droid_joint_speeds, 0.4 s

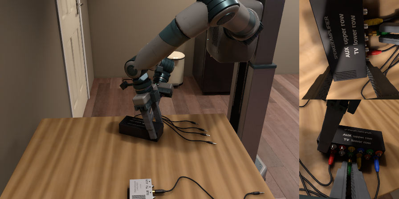R joints 54 -11 -80 93 -154 64 36, 506 379 23, 37 67 -64, 88 -48 0, 9. L joints -53 132 19 104 -70 64 3, 487 482 32, -27 15 -95, -48 -88 0, 70. Torso joints 637. Camera 632 1384 632, -11 -88 -46, -99 13 0

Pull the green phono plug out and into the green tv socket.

[0.01, -0.02, 0.01, -0.06, 0.04, -0.02, -0.02, 1.00, 0.00, 0.00, 0.00, 0.00, 0.00, 0.00, 0.00, 0.53, 0.000]
